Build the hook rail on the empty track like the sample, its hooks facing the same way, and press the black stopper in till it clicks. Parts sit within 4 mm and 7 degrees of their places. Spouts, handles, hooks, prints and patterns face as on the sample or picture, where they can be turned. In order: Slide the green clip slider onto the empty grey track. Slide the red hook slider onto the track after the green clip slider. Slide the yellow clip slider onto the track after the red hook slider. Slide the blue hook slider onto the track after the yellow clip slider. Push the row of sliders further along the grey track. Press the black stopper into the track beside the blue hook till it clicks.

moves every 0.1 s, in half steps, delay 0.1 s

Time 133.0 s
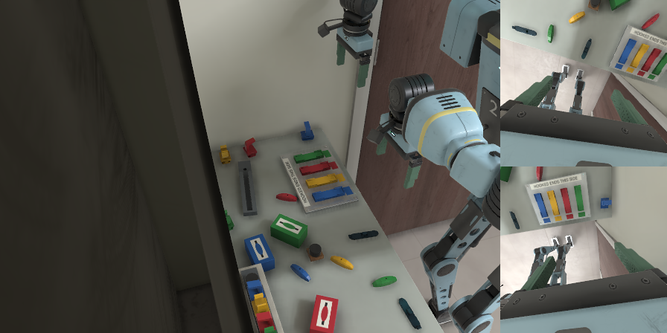C544 R561676521500600500468500595110e613575555 L576690442500600501468499595110e601634368

hold
B502502499
B506506497
B512511495
B519517493
B525522490
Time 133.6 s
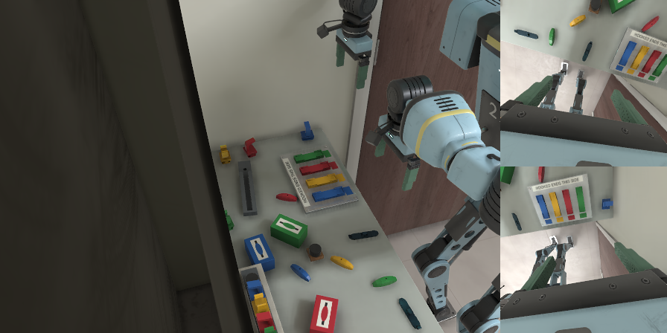C544 R560676519500600500469500595110e612575552 L574690439500600500469500595110e599634366

B529526488
B533530486
B536532485
B538534484
B539535484
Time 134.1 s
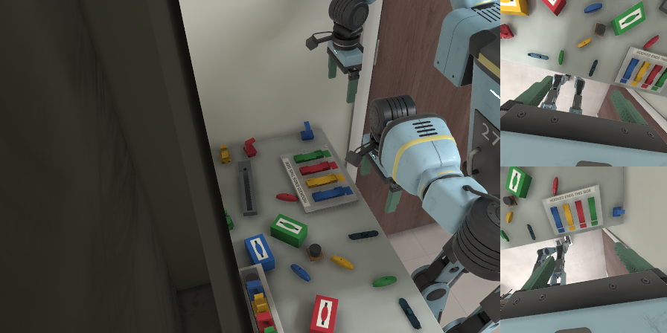C544 R551676503500600500474500596110e606575535 L561690423500600500473499596110e583634350

B539534484
B537533485
B535531485
B532528487
B528525489
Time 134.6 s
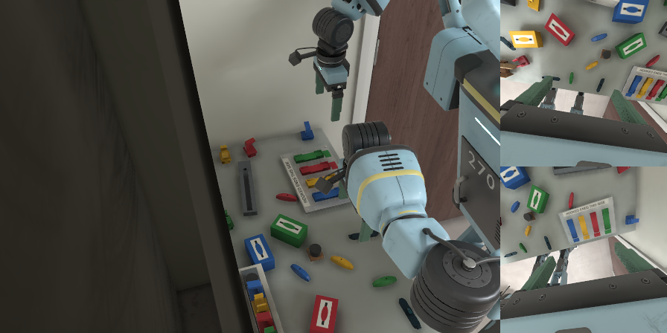C544 R540676486500600500480500598110e597575514 L546690405500600501479499598110e563634331

B523521491
B517515492
B511510495
hold
hold
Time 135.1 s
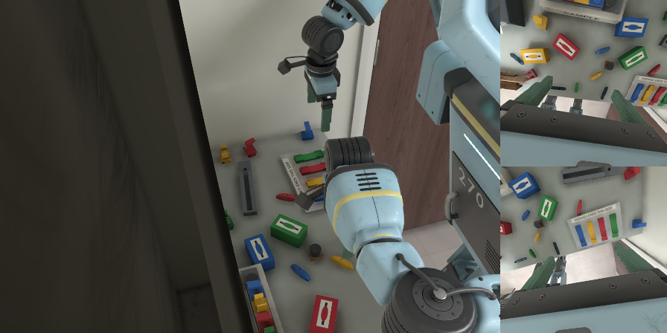C544 R534676477501600500482500598110e591575503 L537690397500600501482499598110e551634321

hold
hold
hold
hold
R499500502
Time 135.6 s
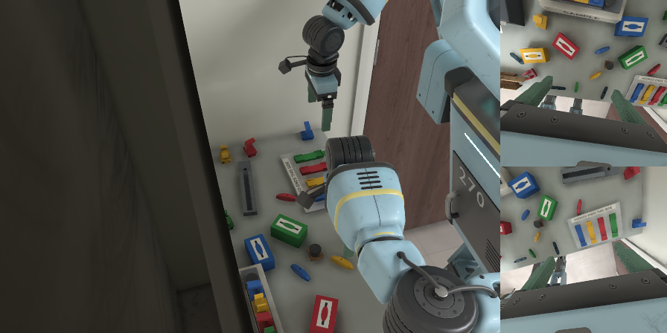C544 R535676478501600500482500598110e591575503 L538690397500600501482499598110e551634321

R498498506499502502500
R494496510497504503500
R490496515496504505500e511512520
R487496521496506505500e513518530
R483494528493508505500e517522536
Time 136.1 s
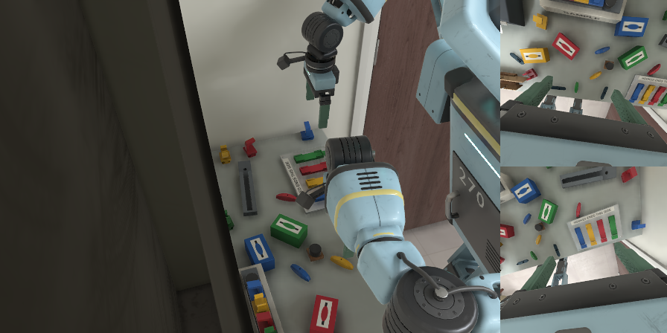C544 R533676480498600498485502599110e593577505 L538690397500600501482499598110e551634321

R481494534492510506500e520528538
R480498538491510508500e521534542
R480502541491512508500e523540547
R479504545489512509500e523548549
R480512547488512508500e521556552
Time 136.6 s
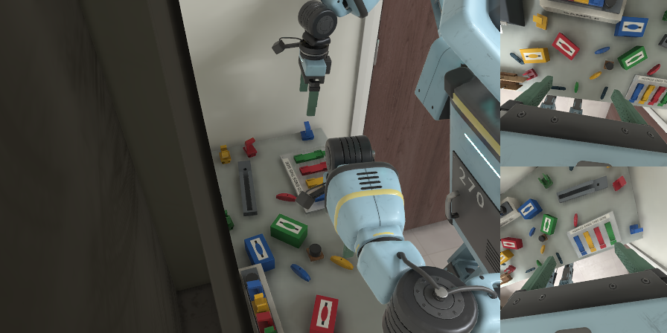C544 R528675490491599490495509599110e598585517 L538690397500600501482499598110e551634321

R479518548488512505500e516564551
R479526545486512504500e510572549
R477536541486512504500e507580546
R477542536486510504500e503584542
R476552527484508500500e493590539
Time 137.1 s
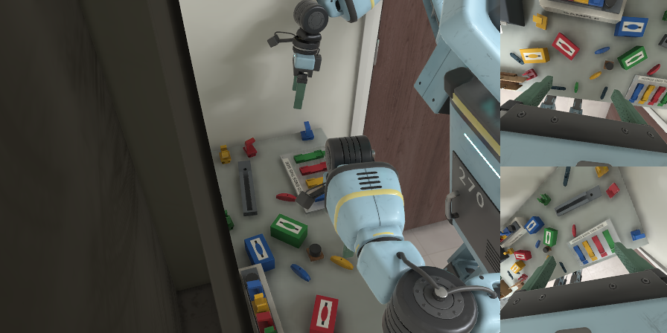C544 R522682503484596478505523597110e603604531 L538690397500600501482499598110e551634321

R474558517486506498500e484592531
R469566505487504497500e470594522
R467570492488500495500e464594514
R465568480491496495500e454590505
R461568466492494493500e447586496 Le500502500
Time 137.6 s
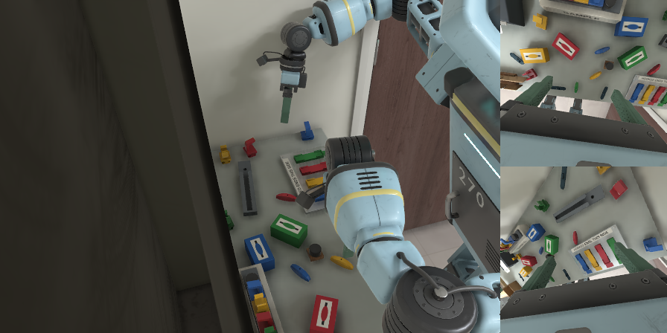C544 R514700505486593466509535593110e597630538 L538690397500600501482499598110e551634321

R457566455494492495500e441580488
R457562446497488495500e436572479
R453556438500486494500e424562468
R453546432502484494500e422550461
R453538429507482495500e422540456
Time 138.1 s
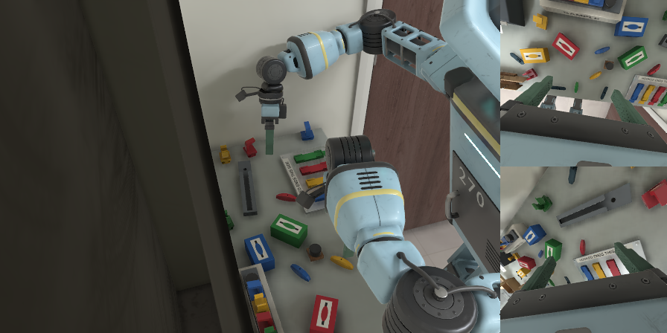C544 R502717490496592462501538592110e579651534 L538690397500600501482499598110e551635321

R454530428510482498500e426532451
R456520429511482499500e427520447
R456512432513480501500e428508443
R456506435516480500500e431500442
R458498439517482502500e437494442
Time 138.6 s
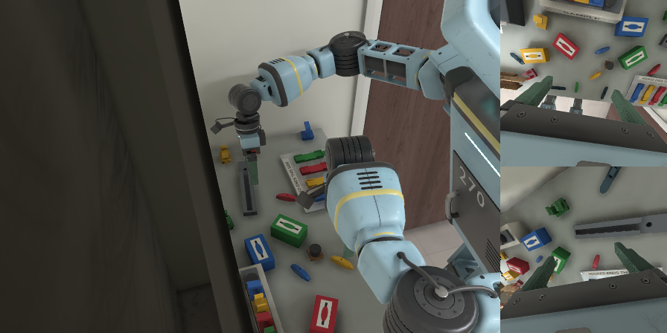C544 R489723471505596472484529594110e558658520 L538690397500600500482499598110e552634321

R461492447516484503500e445490444
R461482453516486506500e454484446
R467484458517486504500e457484449
R469484462516488506500e463482454
R472482468514490505500e470482458
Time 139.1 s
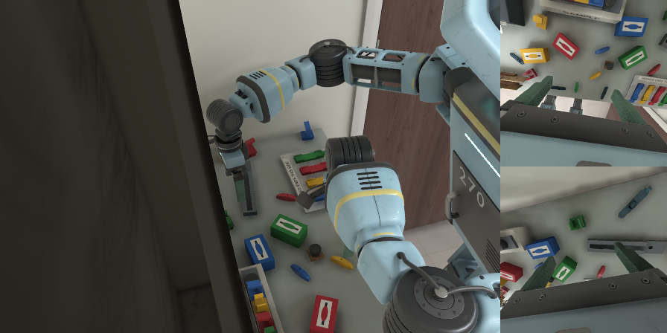C544 R479720458505599488469513594110e543655504 L538690397500600501482499598110e551635321

R476478473513492506500e476480463
R480484480512494505500e481484470
R486486485507496504500e486488477
R491490489506496502500e490492484
R492492493
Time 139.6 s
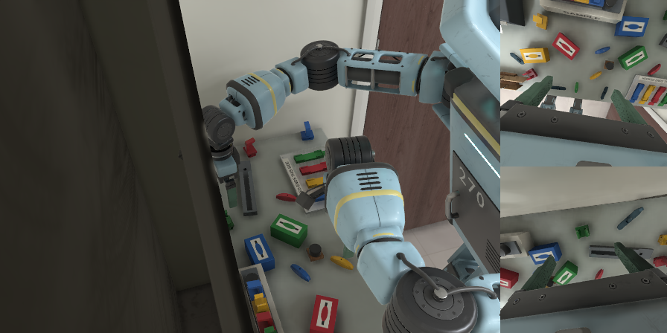C544 R473715452501600499463502593110e537651495 L538690397500600501482499598110e551635321

hold
R499498502502500501500
hold
hold
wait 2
R501508498e498514499 L500506500
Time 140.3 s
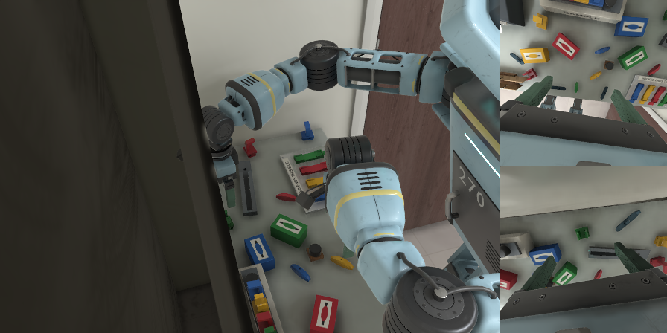C544 R472714451500600500462500593110e536650494 L538690397500600501482499598110e551635321

R503528500500500497500e499554502 L500522500500500497500e489534498
R503550500501500496500e496594505 L500542500501500496500e479568497
R502558501e495610506 L500552500e474582496
R499546502e498602506 L500546500e477572499
R499532502e499588504 L500536500e482560500
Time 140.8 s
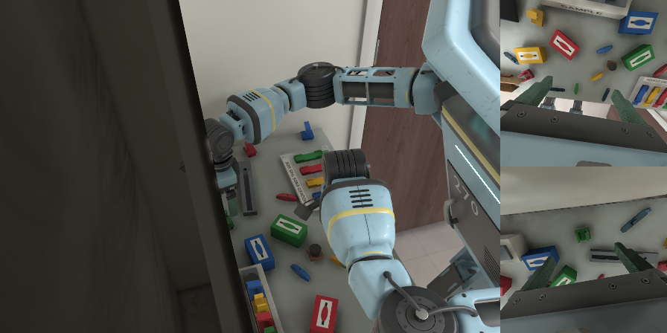C544 R473725451502600501462500593110e535668494 L538699397503600501482499598110e548647320

R497524500499500502500e497582500 L502530501500500503500e483554501
R496512499499500504500e497572497 L500518500499500504500e486544504
R497498500e500546494 L498502499e493520505
Re501516493 Le499502502
L500498500
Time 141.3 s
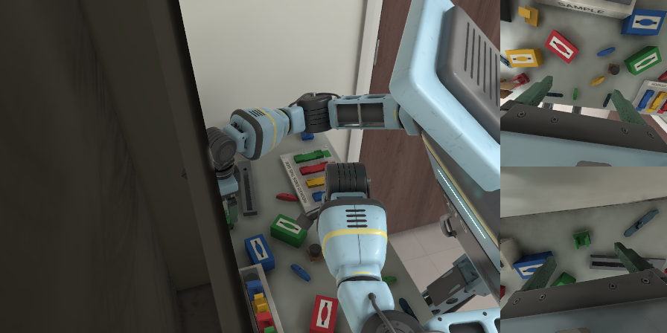C544 R472730451500600500463500593110e535688494 L538705397500600501482499598110e544660320

hold
hold
R494512495500498500482
R489526491500498500460
R492542493500498500460
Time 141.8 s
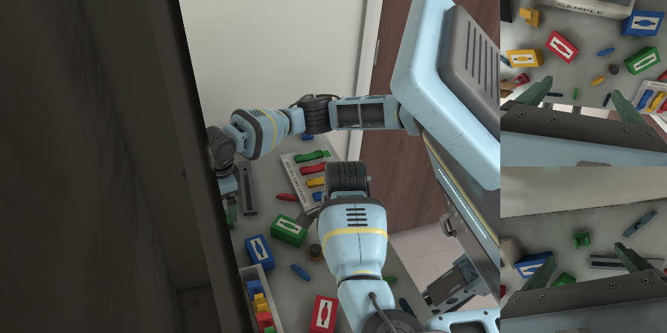C544 R472730451500600500462500593106e535688493 L538705397500600501482499598110e544660320

R497552497500500500460
R500548497500500500471
R500536500500500500483
R500528500
R500524500
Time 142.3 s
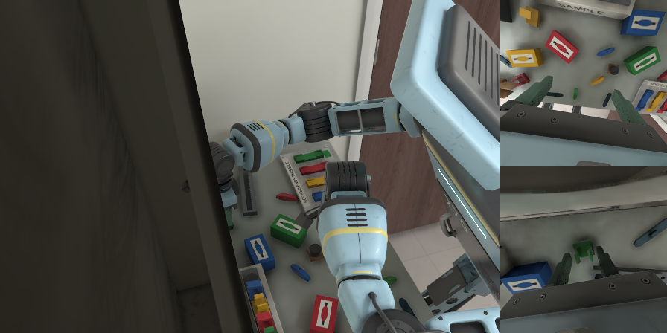C544 R471742450500600500461500592046e536693491 L538705397500600501482499598110e544660320

hold
hold
R500500500500500500481
hold
R500500500
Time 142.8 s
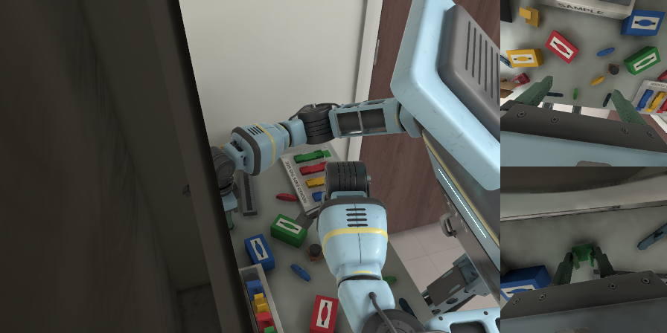C544 R471745450500600500461500592032e536694491 L538705397500600501482499598110e544660320

hold
R500498500500500500495
hold
R500500500
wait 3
R500484500
R500462500
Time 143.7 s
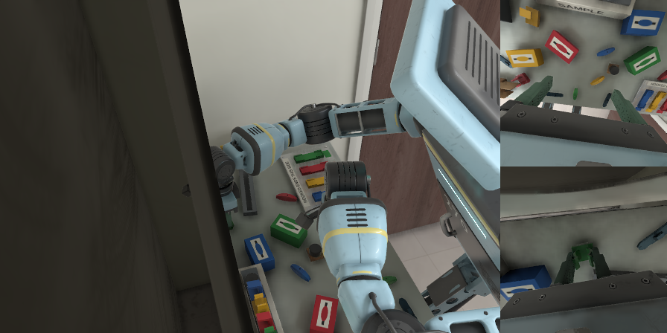C544 R471745450500600500461500592032e536694491 L538705397500600501482499598110e544660320

R502434501
R502418507
R505420536500504500500
R515434568498510499500
R519462596498514499500e531476567
